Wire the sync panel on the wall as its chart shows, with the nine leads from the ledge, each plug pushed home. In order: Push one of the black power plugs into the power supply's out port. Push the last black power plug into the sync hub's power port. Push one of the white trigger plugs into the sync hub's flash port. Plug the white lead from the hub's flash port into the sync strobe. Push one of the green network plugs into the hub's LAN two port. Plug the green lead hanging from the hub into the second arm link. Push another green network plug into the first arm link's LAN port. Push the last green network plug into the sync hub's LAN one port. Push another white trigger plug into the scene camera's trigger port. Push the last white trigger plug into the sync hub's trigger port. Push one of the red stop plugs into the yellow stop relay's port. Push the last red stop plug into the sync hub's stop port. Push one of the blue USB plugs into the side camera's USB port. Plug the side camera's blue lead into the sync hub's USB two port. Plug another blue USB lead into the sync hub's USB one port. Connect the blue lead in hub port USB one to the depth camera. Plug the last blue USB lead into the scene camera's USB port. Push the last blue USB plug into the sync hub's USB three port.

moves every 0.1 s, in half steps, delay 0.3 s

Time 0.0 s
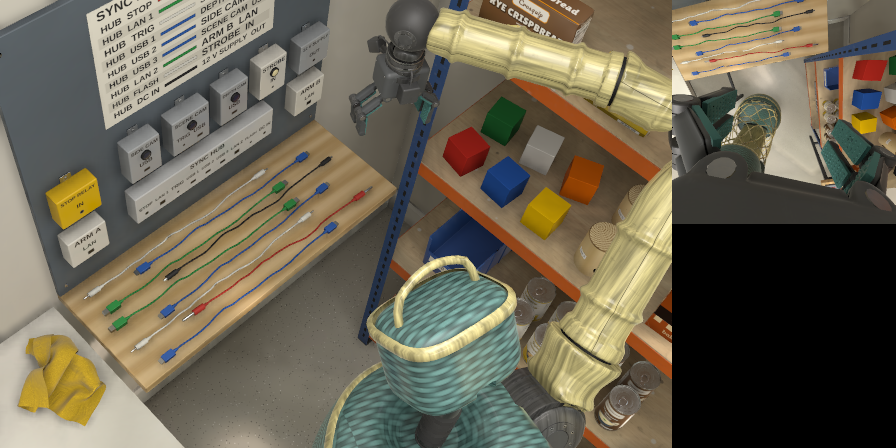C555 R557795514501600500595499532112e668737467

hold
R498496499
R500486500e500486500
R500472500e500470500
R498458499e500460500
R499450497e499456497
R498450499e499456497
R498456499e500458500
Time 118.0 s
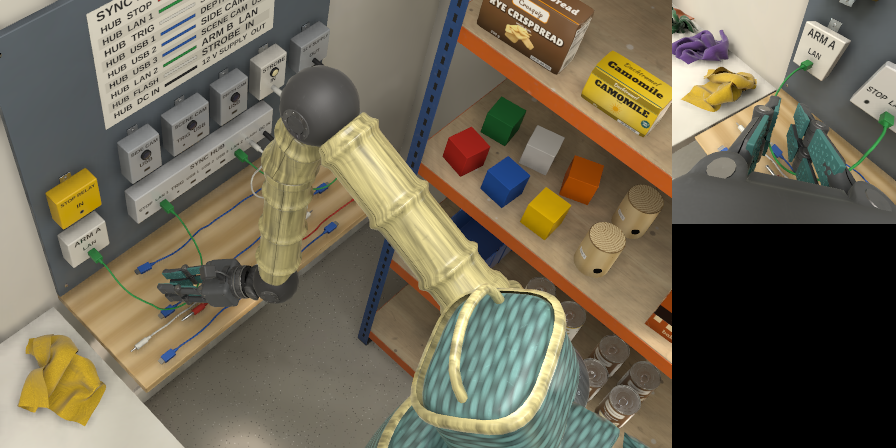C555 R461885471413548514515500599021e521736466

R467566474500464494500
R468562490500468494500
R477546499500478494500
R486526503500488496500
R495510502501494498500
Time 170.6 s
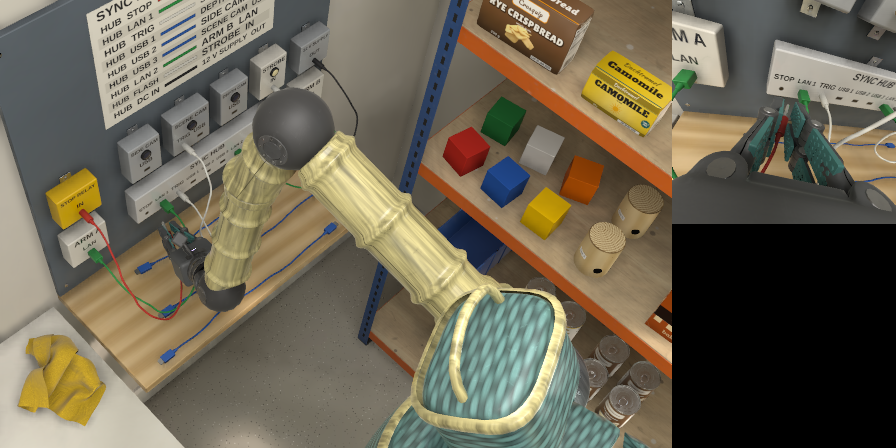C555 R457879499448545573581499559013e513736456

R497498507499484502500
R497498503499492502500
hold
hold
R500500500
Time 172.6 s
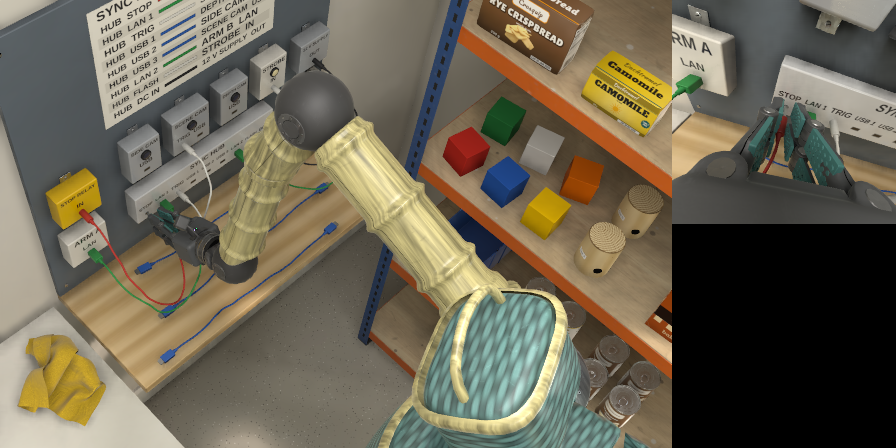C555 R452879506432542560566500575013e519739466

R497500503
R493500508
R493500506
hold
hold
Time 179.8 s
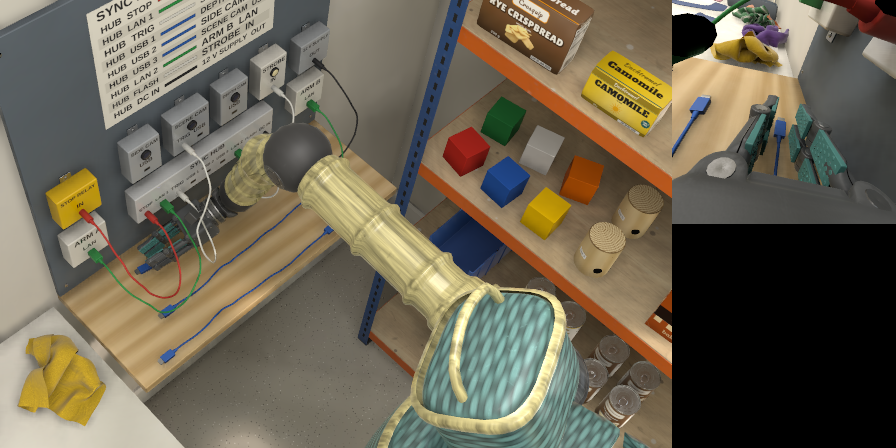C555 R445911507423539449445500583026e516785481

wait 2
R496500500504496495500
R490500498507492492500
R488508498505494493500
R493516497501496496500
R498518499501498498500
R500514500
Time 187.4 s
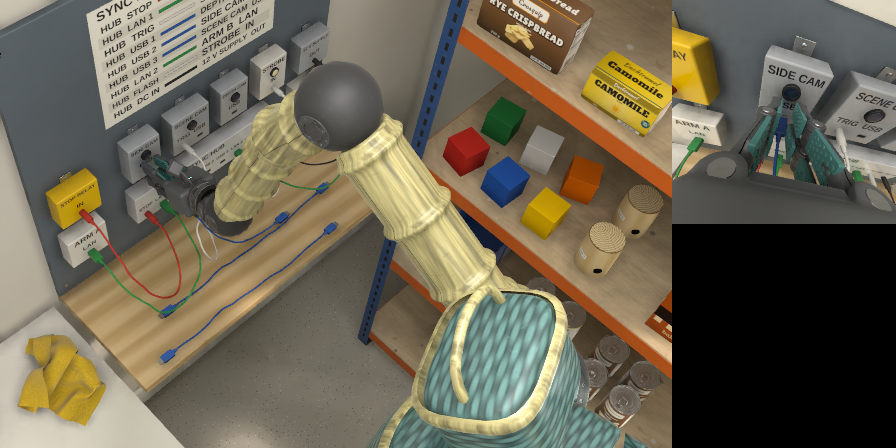C555 R451844512435541564571501571016e525711444

R490498509509502510500e484516498
R487498512514502514500e476526501
R483496515513500511500e481522505
R483498515e491516507
R486498514509500510500e488520508
R487498512514500514500
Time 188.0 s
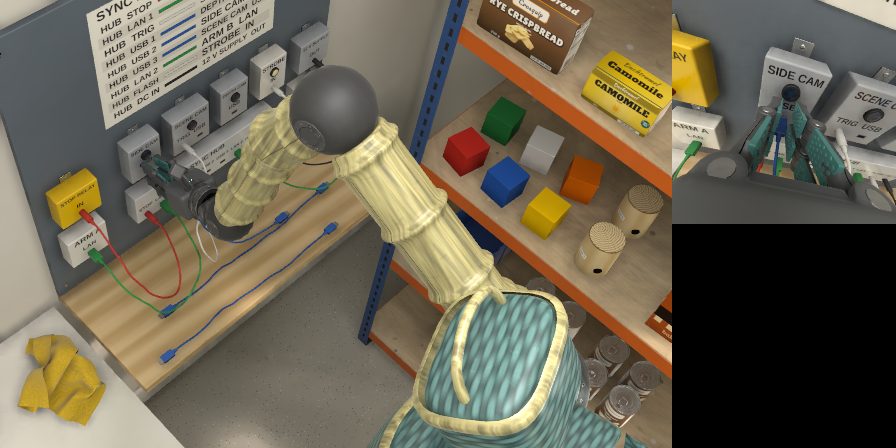C555 R451844512434537566571501570016e523713444

R487498512513500511500
hold
hold
R493498508501500503500
R499498502502500501513
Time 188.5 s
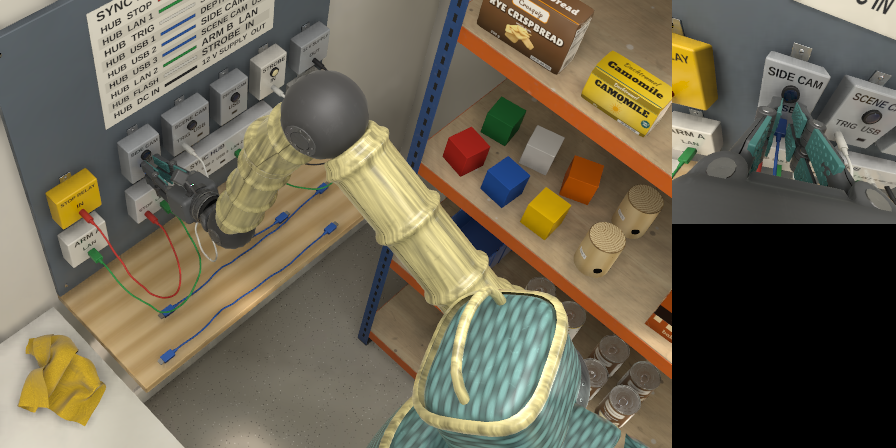C555 R451844513432528568571501570016e521716444

R500500500502502501500
hold
hold
R501498496
R507490492
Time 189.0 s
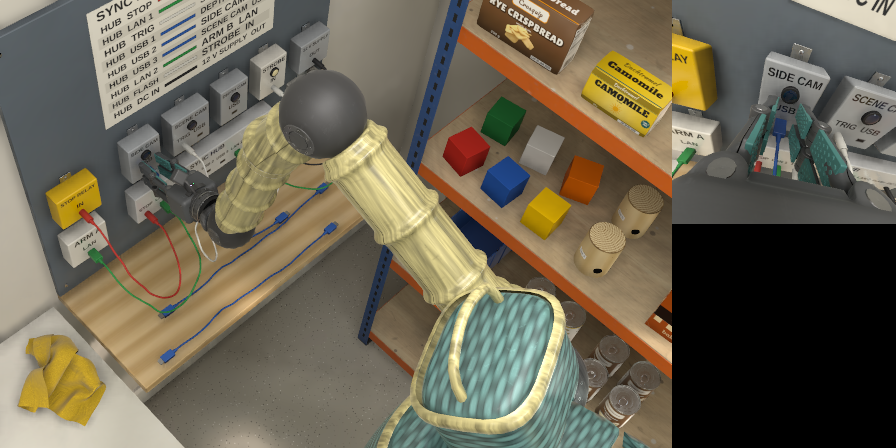C555 R451844513433528568571500570029e521716444

R514482486
R518478481
R516478481
R511488489
hold
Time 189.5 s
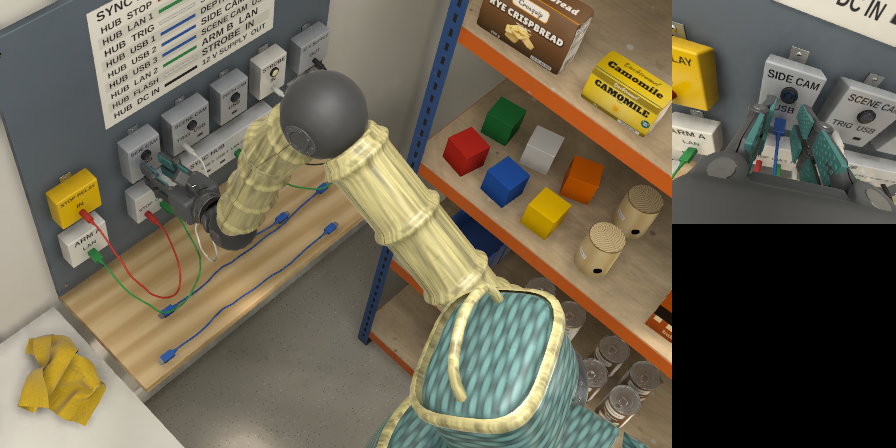C555 R452843511433528569571500570029e521714443

hold
hold
R514500492498502499500
R529502486497506497500
R555512481495516496500
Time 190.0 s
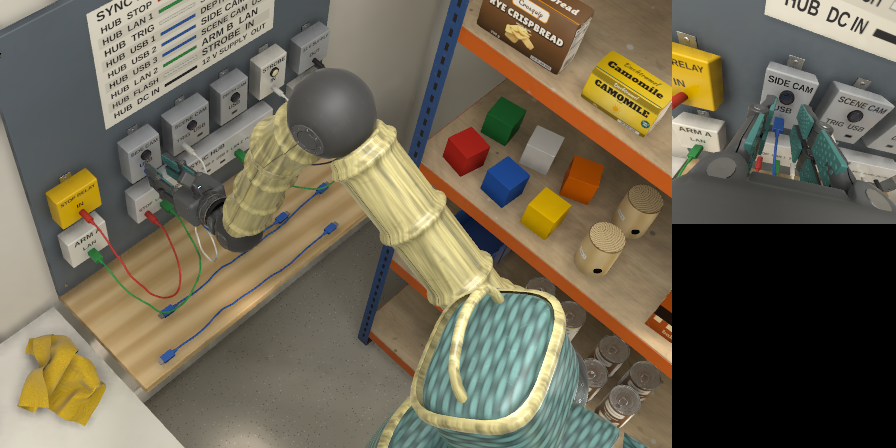C555 R455840509433528569571500570029e523711441

R575524478493524495497
R585538481491530495500
R587550491493536495500
R585562501495538496500
R581570508495538496500
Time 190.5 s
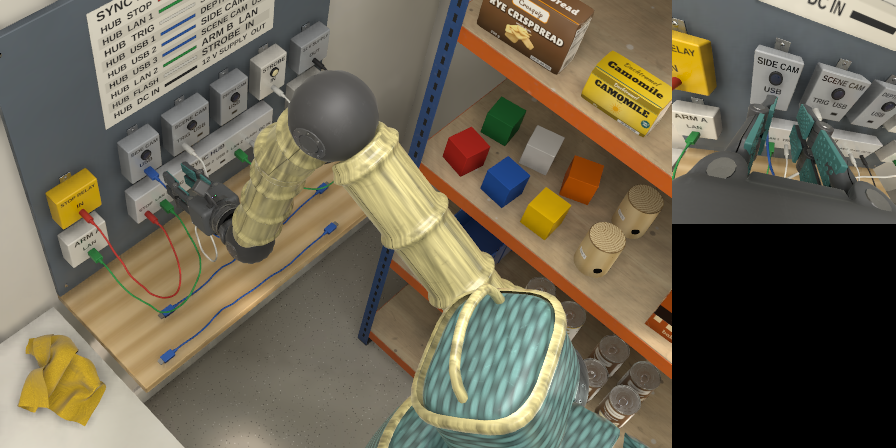C555 R466843505441532574578501562028e523709438

R576574515494540498500
R572578519494540498500
R567580526494540498500
R562584533494540498500
R558586538494538498500
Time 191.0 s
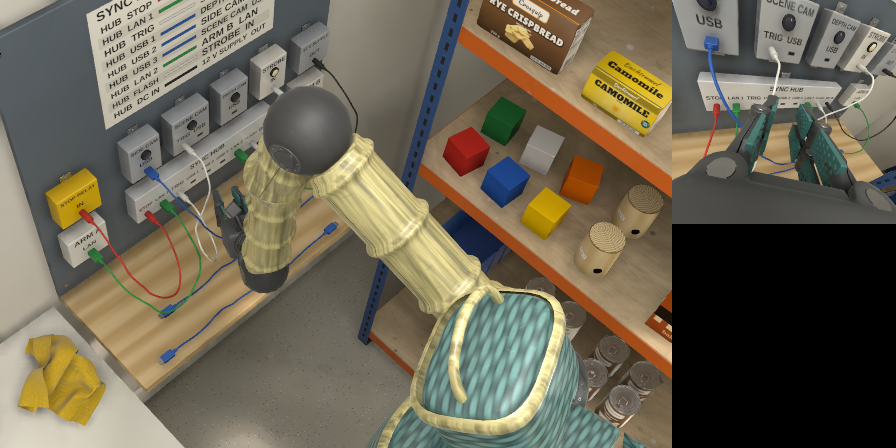C555 R488859506469538587594501533026e515719439

R555586541494538500500
R550586547493536502500
R545584554493534502500
R539582560491532501500
R529576563491526501500
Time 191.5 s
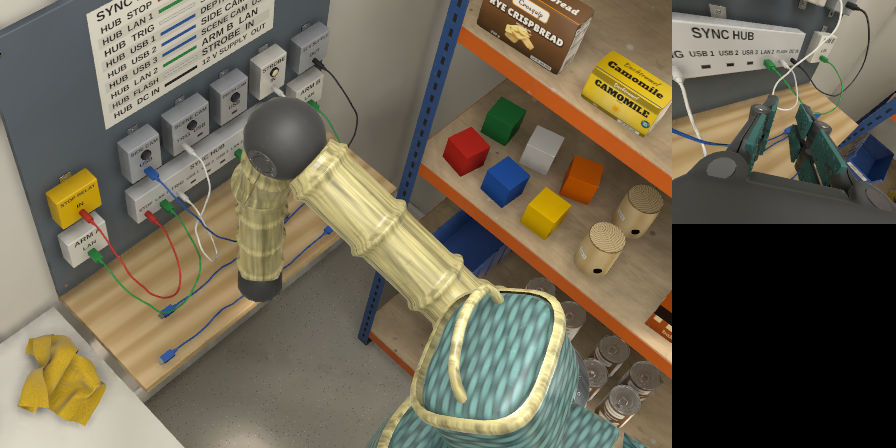C555 R504881515501543590600501498026e509737451

R515562566490518503500
R506548562489512502500
R501528548490506503500
R498514527492500503500
R498502512
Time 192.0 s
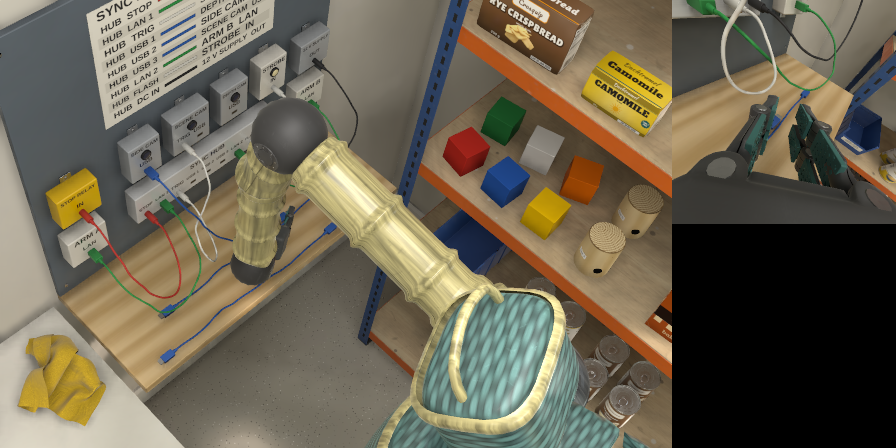C555 R513902532523550584596501472026e512755468

hold
R498500499
hold
R500500500
hold
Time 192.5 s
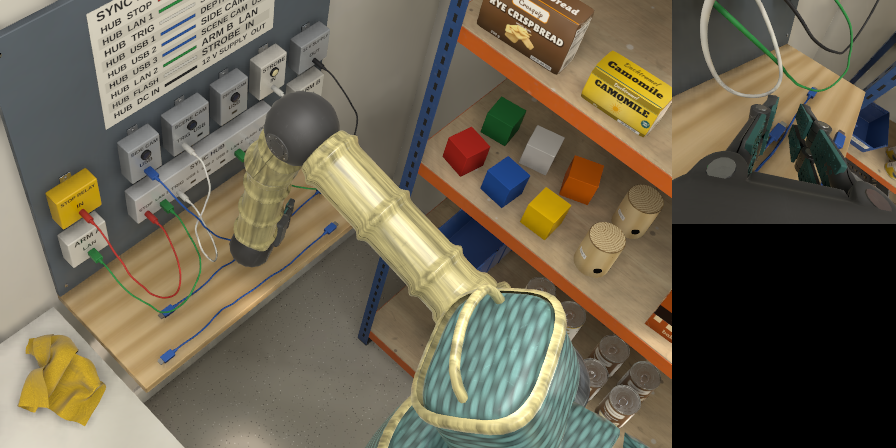C555 R512906539525555580595501470026e516758473

hold
R500504500503504499500
R499510502508510497500
R497518503511518494500
R497524503514520492500
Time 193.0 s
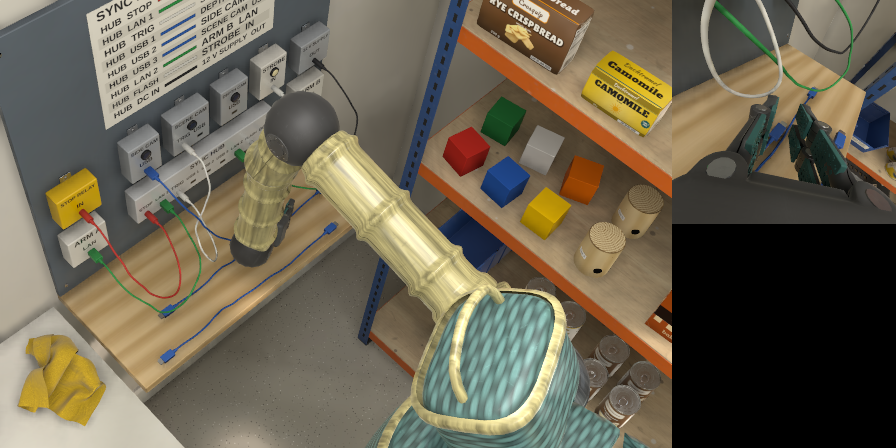C555 R512907539525554580595501470026e516758473

R499524502510516495500
R502522501505508498500
R502516501503504499500
R499510502
hold
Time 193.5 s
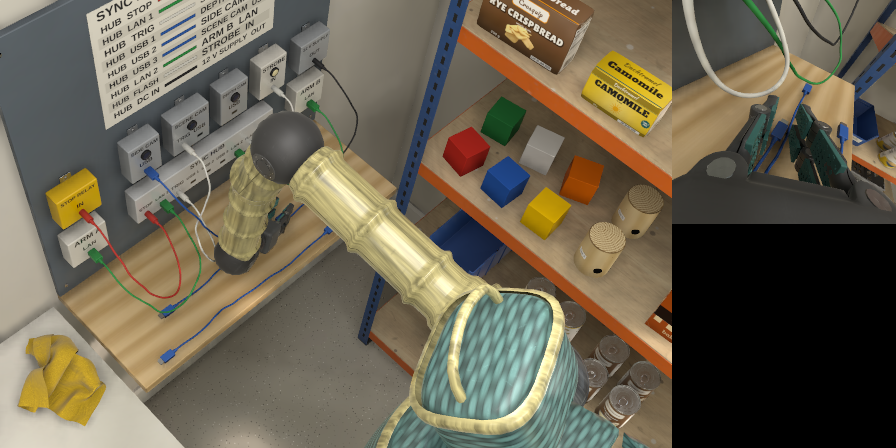C555 R512912540538546580590500457026e511769472

R500502500
R501500498500500500474
hold
hold
R500500500
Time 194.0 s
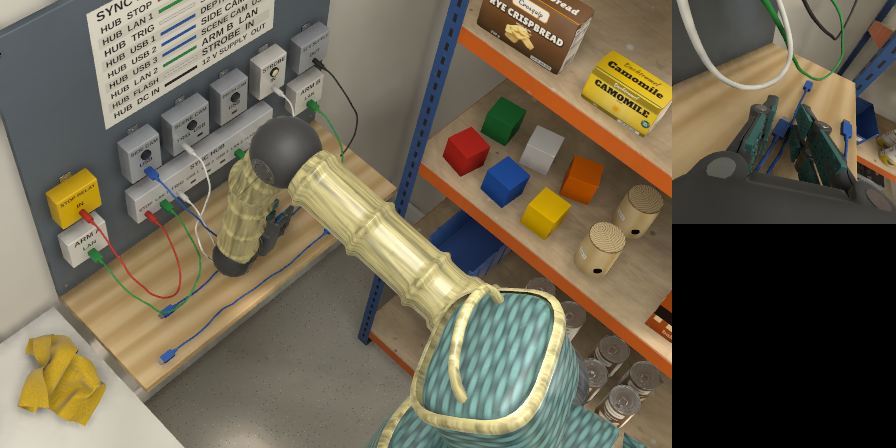C555 R512914541539545580590500456026e511772473

hold
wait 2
R501492498500498500500
R502482494500496500500
R505466483500490500500
R507456471500482500500
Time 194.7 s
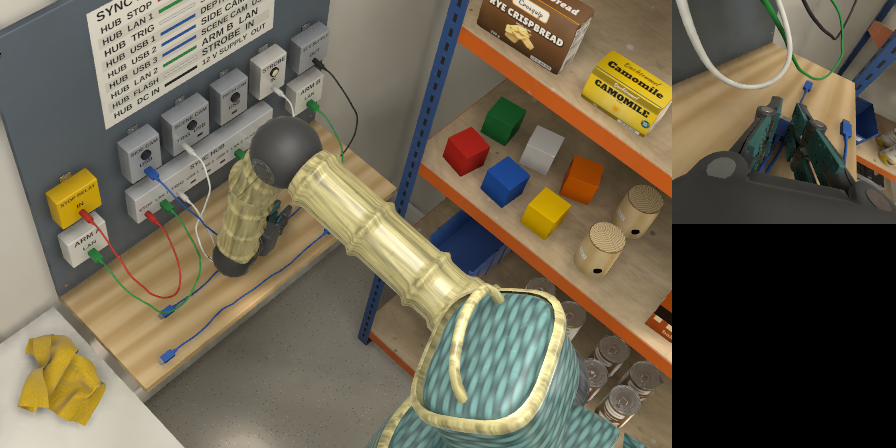C555 R512914541539545580590500456017e511772473

R504450461500474500500
R499450459500468500500
R485454466500466500500
R475456475500464500500
R467456485500462500500
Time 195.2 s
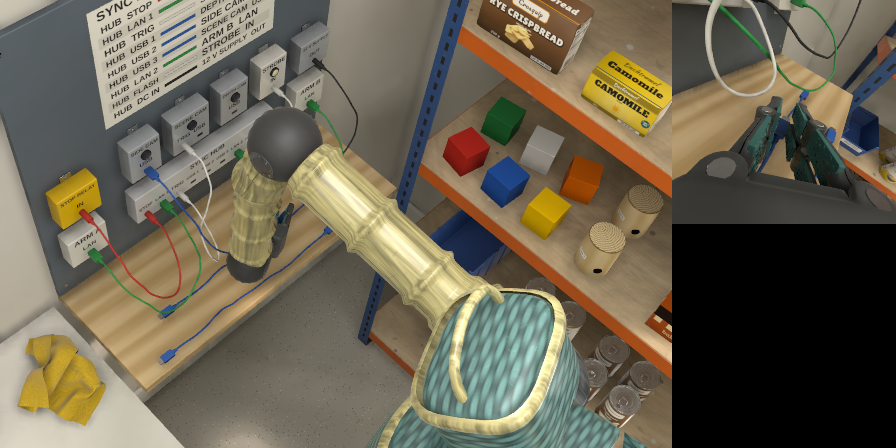C555 R513904534525545585596500472017e510761468

R462456492502462501500
R460460499502464501500
R455462504500462500500
R452464507500462500500
R454464508500462500500
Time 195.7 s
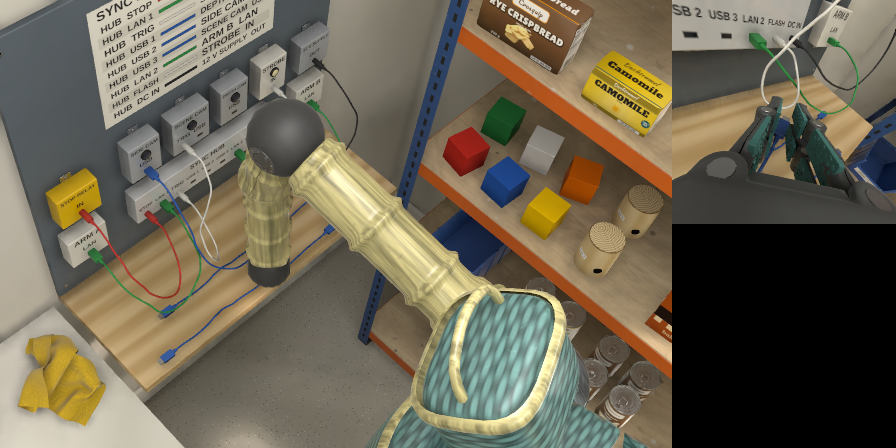C555 R505892529495545589600500505017e510748460

R455466510500462500500
R456468513500462500500
R459474516500462500500
R461476517500462500500
R467480517500462500500
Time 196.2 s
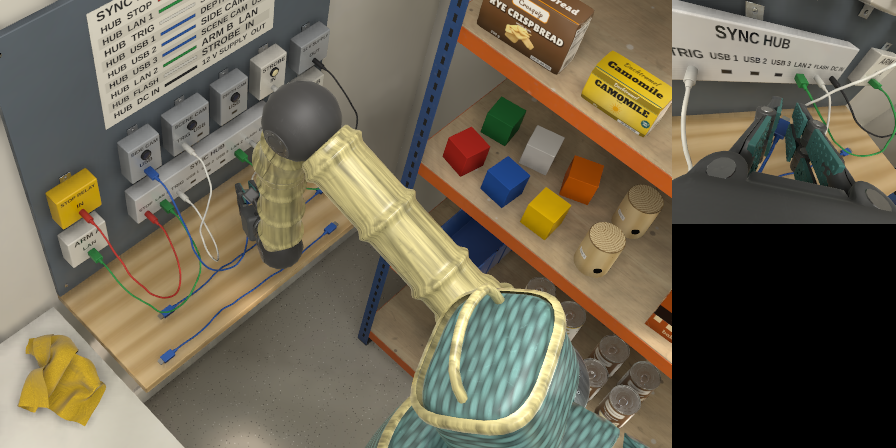C555 R493883531465545582592500539017e515739461

R472484517499462502500
R473488520499462502500
R476490523500466500500
R485494518500476500500
R491496512500484500500
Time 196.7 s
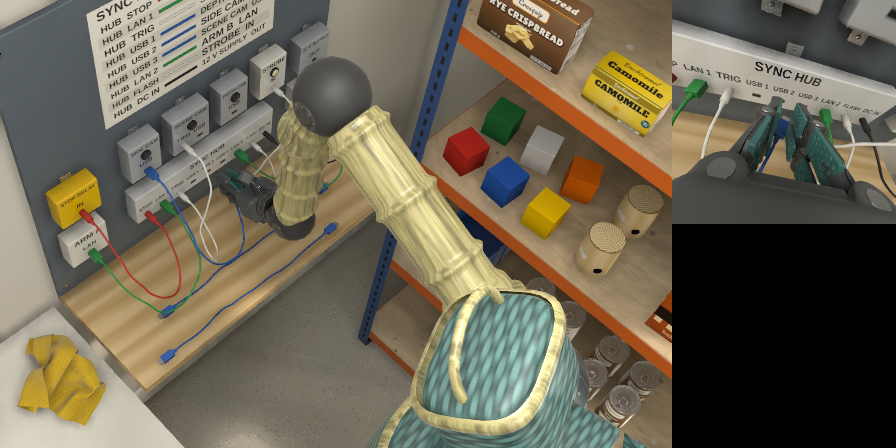C555 R484878534442545567575500566017e526734469

R496496505
R497496501500496500500
R497498501
hold
R500500500
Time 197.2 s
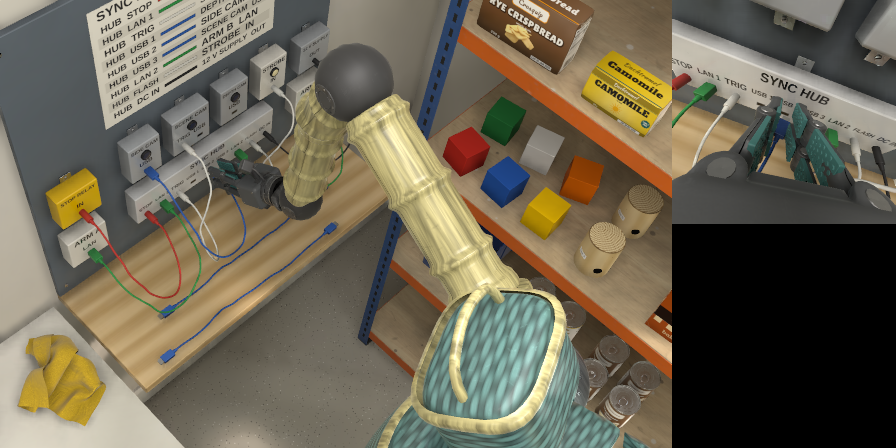C555 R480876538429546554561500580017e533734477

hold
R500500500499498502500
R497506503497488507500
R495514507494480510500
R498512510495484509500
R496504509
